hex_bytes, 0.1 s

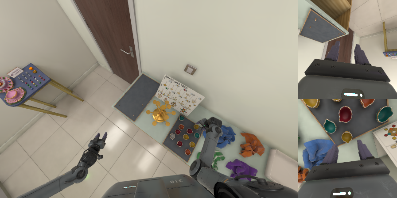R 475 940 100, 0 100 0, -60 0 80, 60. L -371 838 20, -7 74 67, -100 0 -10, 47. Base. Head -6 69. Camera 1079, 0 93 36, 100 0 0

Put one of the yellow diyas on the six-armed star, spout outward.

8008008008008008005B98008008008008008007F293188C761800800
